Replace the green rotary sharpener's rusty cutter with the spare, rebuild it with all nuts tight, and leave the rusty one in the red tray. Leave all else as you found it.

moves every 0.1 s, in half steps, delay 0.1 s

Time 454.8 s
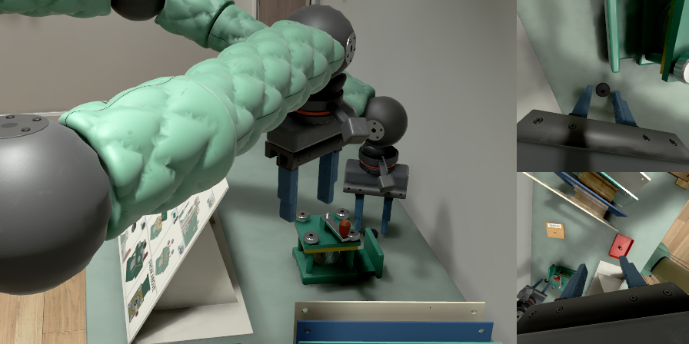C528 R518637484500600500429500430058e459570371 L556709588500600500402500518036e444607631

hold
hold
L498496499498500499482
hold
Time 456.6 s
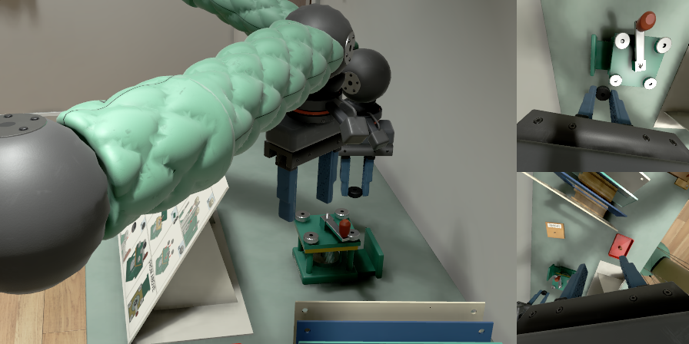C528 R518637484500600500429500430058e459570371 L544681575501600500400501495025e439591640

L459464454499476502500
L462472459500478500500
L468494467500484500500
L476518476500488500500
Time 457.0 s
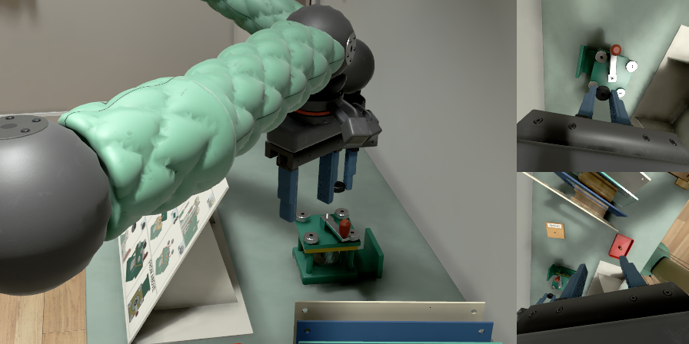C528 R518637484500600500429500430058e459570371 L536674566500600500403500477025e438586642

L486532485
L495532494
L498518499
hold
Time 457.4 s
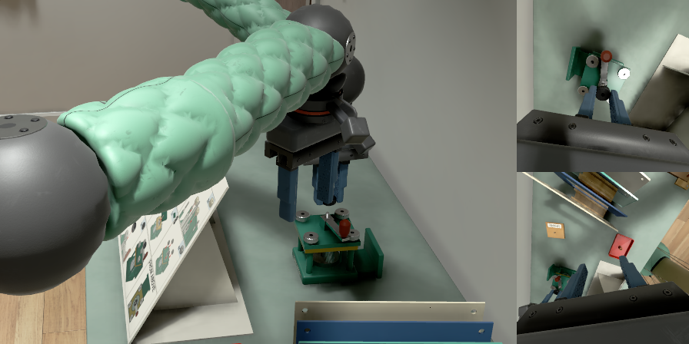C528 R518637484500600500429500430058e459570372 L533678563500600500404500471025e439589641

hold
hold
hold
hold
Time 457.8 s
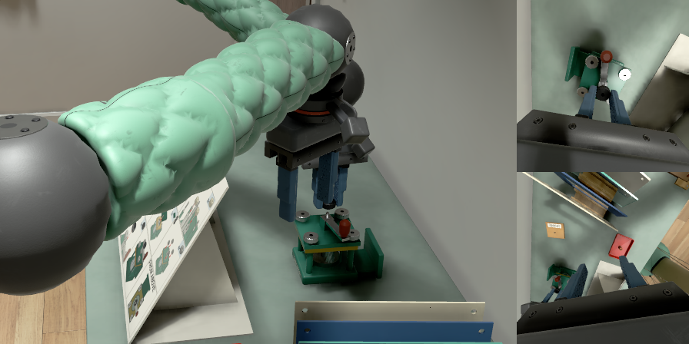C528 R518637484500600500429500430058e459570371 L533680563500600500404500472025e438589641

hold
hold
L498500499
L498504499
L498506499
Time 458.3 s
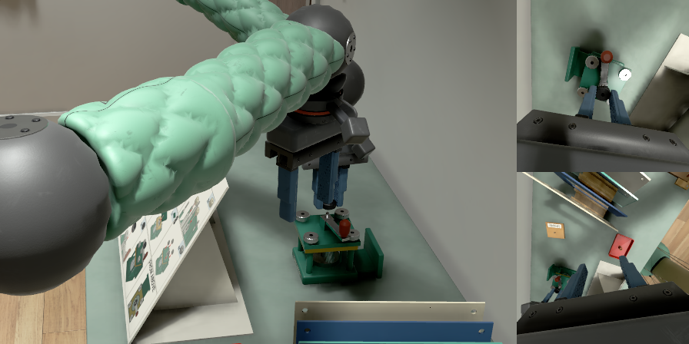C528 R518637484500600500429500430058e459570371 L533681563500600500404500472025e439589641

L498508499
L498508499
L498508499
L498508499e514508481
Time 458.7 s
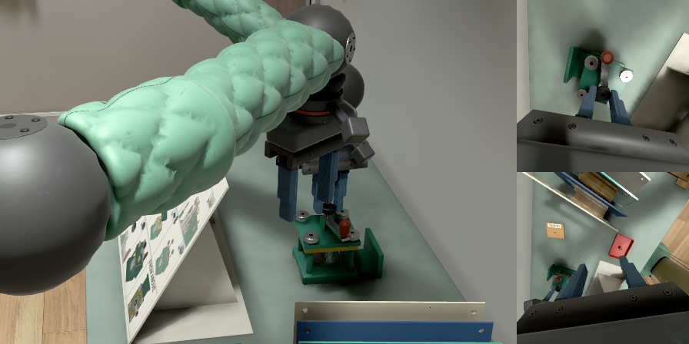C528 R518637484500600500429500430058e459570371 L533683563500600500404500472025e439591641

L496508499e511510484
L496504499e511514484
Le510518486
L498496499
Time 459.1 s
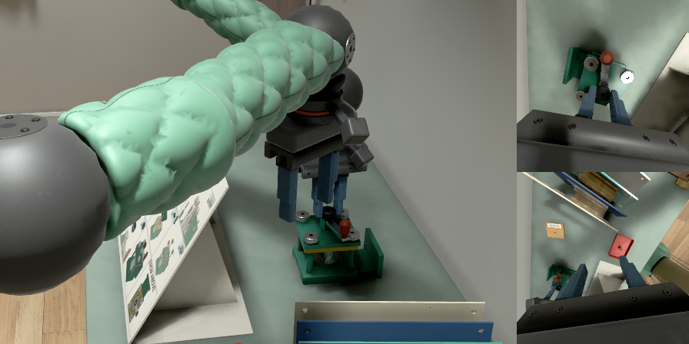C528 R518637484500600500429500430058e459570371 L533684563501600500404501472024e439591641

hold
hold
hold
hold
hold
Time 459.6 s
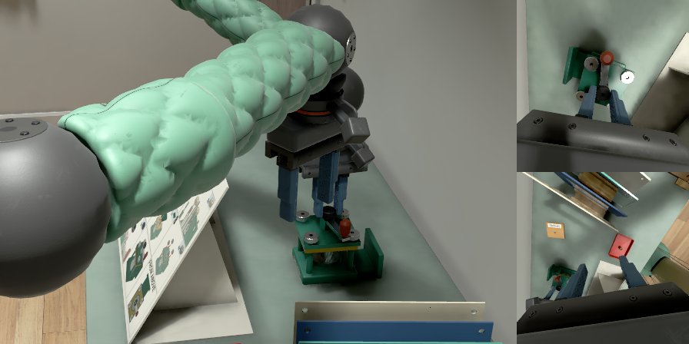C528 R518637484500600500429500430058e459571371 L533684563500600500404500472024e439591641

L496498499500544500500
L496500499499590502500e511512484
L496500499499614502500
L498500499499616502500
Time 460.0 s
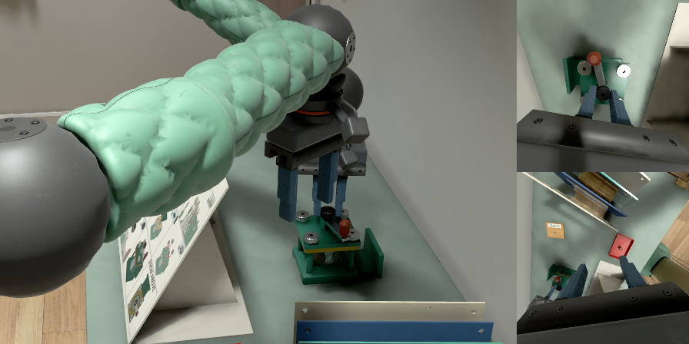C528 R518637484500600500429500430058e459571371 L533684563500600500401500511024e439591641

L498500499499616502500e511512484
L498500499499614502500
L498500499502616501500
L496500499500616500500e513512483
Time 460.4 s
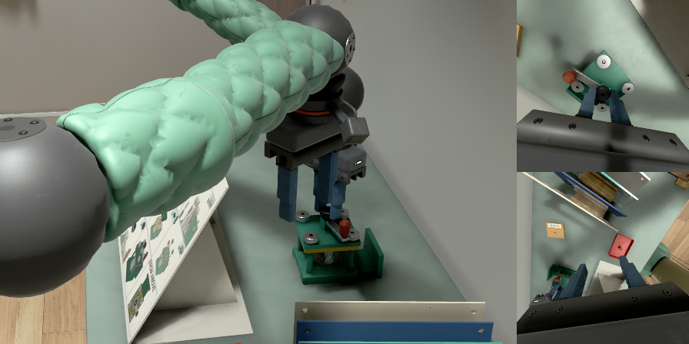C528 R518637484500600500429500430058e459571371 L533684563500600500440500580024e439592641

L496500499500616500500
L496500499502616501500e511510484
L498500499502616501500
L498500499502614501500e514510481
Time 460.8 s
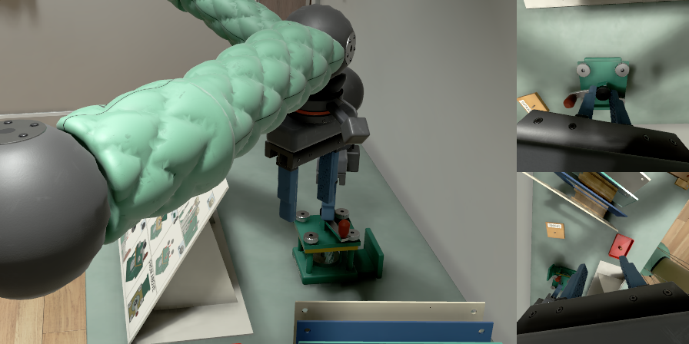C528 R518637484500600500429500430058e459571371 L533684562500600499507501600024e439592641

L498500499500614500500
L498500499501614498500e511508484
L496500499501616498500
L496500499501616498500e513508483
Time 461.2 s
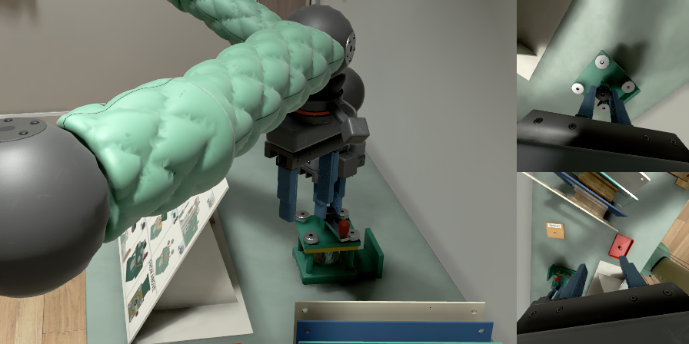C528 R518637484500600500429500430058e459571371 L533684562500600499578501563024e439592641

L498500499501614498500
L498500499500614500500e511514484
L498500499500616500500
L498500499501616498500e508508488
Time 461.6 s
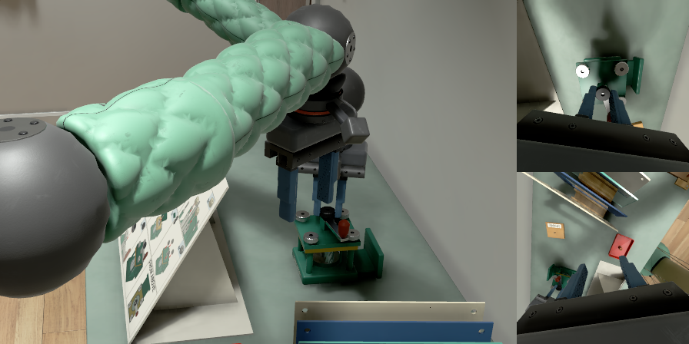C528 R518637484500600500429500430058e459571371 L533684562499600500597501477024e439592641

L496500499499616498500
L498500499498616499500e510512486
L498500499500616500500
L498500499501612498510e510508486
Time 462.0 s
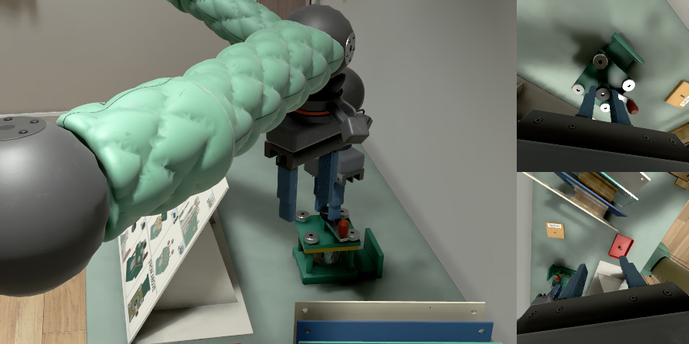C528 R518637484500600500429500430058e459571372 L533684562499600500558500419024e439592641

L498498499499580498508
L498496499
L498494499500470500500
L498494499500420500500e511510484
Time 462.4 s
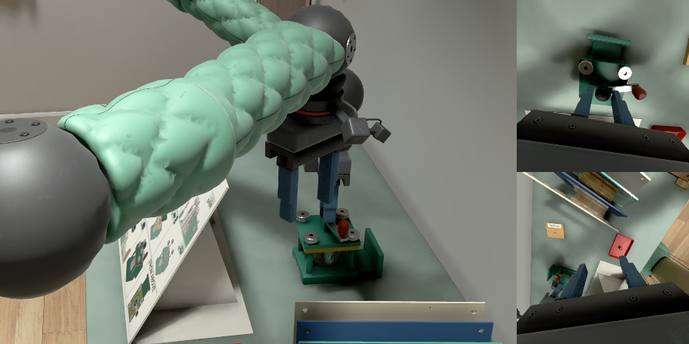C528 R518637484500600500429500430058e459571371 L533685562500600500507500400032e439592641

L498494499500394500500
L498496499500386500500e511508484
L496500499500386500500
L498496499500384500500e513508483
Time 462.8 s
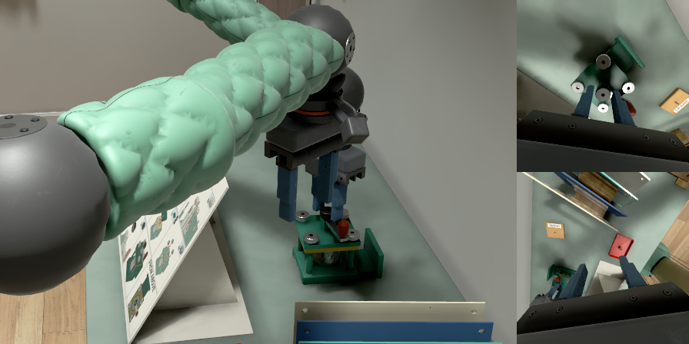C528 R518637484500600500429500430058e459570371 L533684563500600500566500425032e439592641

L498496499500384500500
L498496499500386500500e513508483
L496496499500386500500
L498496499500386500500e511510484
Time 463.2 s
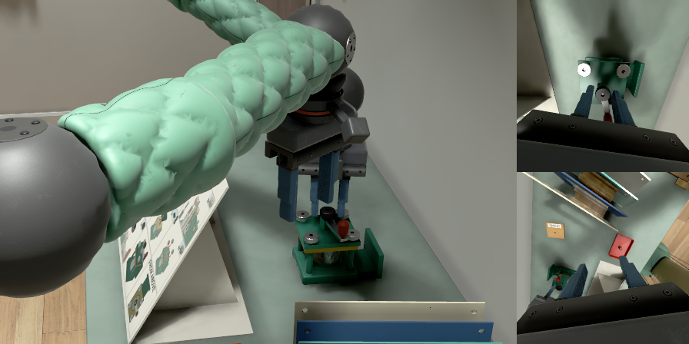C528 R518637484500600500429500430058e459571371 L533685563500600500600500509032e439592641

L498496499500386500500
L498496499500384500500e513508483
L496500499500386500500
L498496499500384500500e513510483
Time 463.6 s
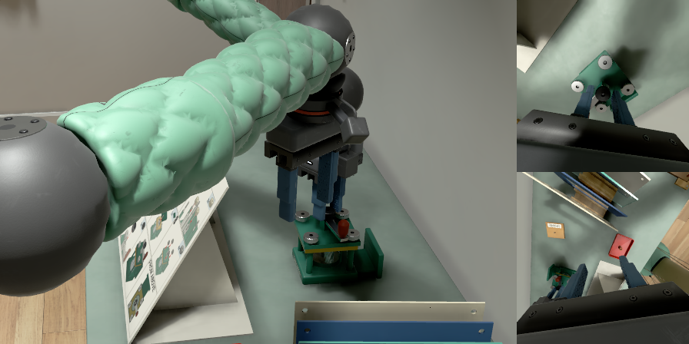C528 R518637484500600500429500430058e459571371 L533684562500600500570500571032e439592641

L498494499500384500500
L498496499500386500500e511506484
L496498499500384500500
L498496499500386500500e511504484
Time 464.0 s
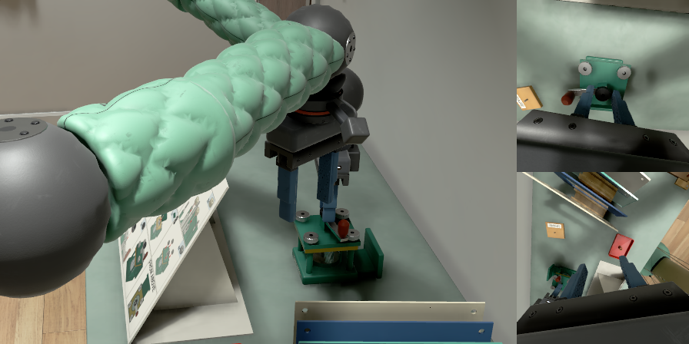C528 R518637484500600500429500430058e459571371 L533685562500600500496500600032e439592641

L498498499500386500500
L498496499500386500500
L496498499500386500500e510514486
L498498499500386500500
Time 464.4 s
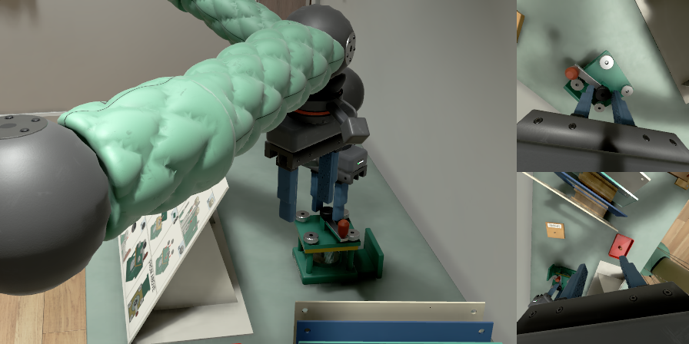C528 R518637484500600500429500430058e459570371 L533685562500600500418500557032e439592641

L498496499500386500500e513506483
L498494499500386500487
L498496499501416498500
L496498499500458500500
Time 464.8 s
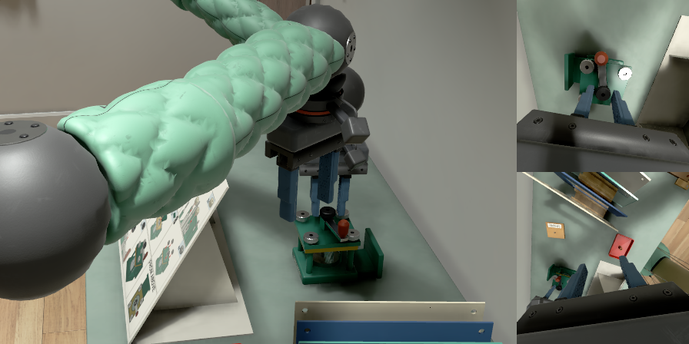C528 R518637484500600500429500430058e459571371 L533684562500600500402500481032e439591641

hold
L498498499500500500500
L498498499500530500500e511506484
L498500499500572500492
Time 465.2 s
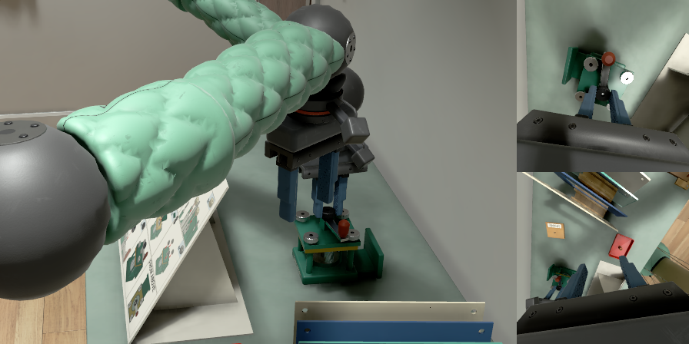C528 R518637484500600500429500430058e459571371 L533684562500600500404500471025e439592641

L498500499500602500500e511508484
L498502499500612500500
L498502499500618500500e511514484
L498502499500614500500
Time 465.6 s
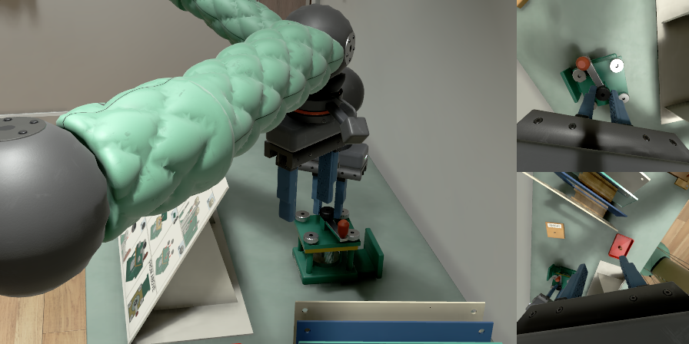C528 R518637484500600500429500430058e459571372 L533684562500600500409500542024e439592641

L498502499500614500500e508512488
L498502499500616500500
L498502499500616500500e508510488
L498502499500614500500
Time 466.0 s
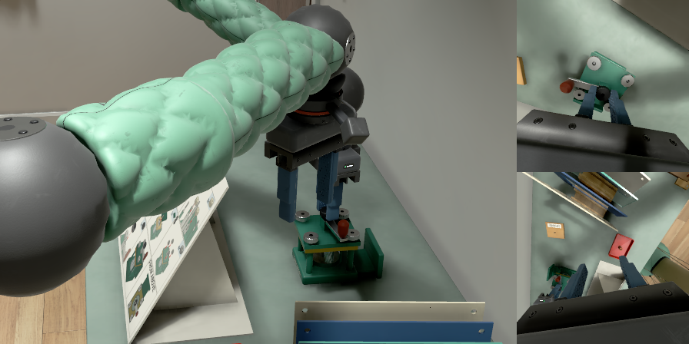C528 R518637484500600500429500430058e459571372 L533684562500600500469500595024e439592641

L498502499500614500500e511512484
L498502499500616500500
L498502499500614500500e508510488
L498502499500614500500
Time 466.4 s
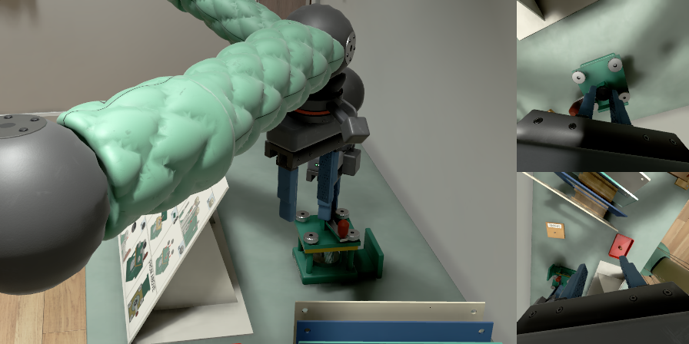C528 R518637484500600500429500430058e459570372 L533685563500600500539500592024e439592641

L498502499500616500500e508510488
L498502499500616500500
L496502499500616500500e508510488
L496502499500614500500
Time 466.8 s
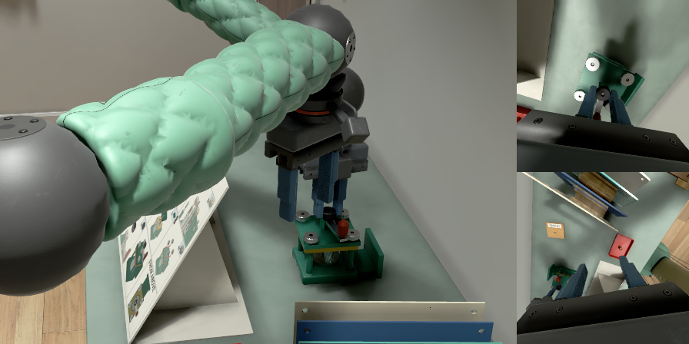C528 R518637484500600500429500430058e459571372 L533685563500600500597500525024e439592641

L498502499500614500500e513510483
L498502499500614500500
L496502499500618500500e508512488
L496502499500614500500
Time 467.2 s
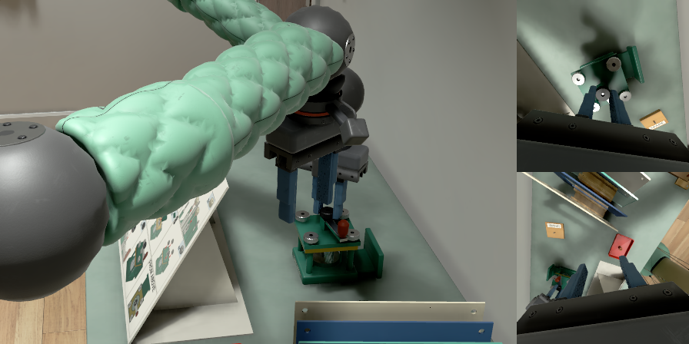C528 R518637484500600500429500430058e459572372 L533685563500600500589500455024e439592641

L496502499500614500500e511508484
L496502499500614500500
L496500499500596500510
L496498499500554500508
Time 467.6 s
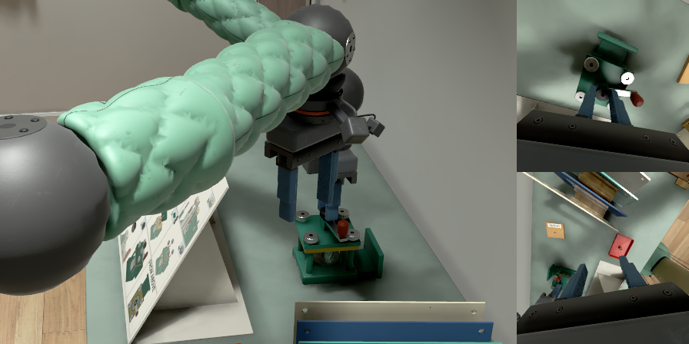C528 R518637484500600500429500430058e459570372 L533685563500600500530500404024e439592641

hold
L498494499
hold
hold
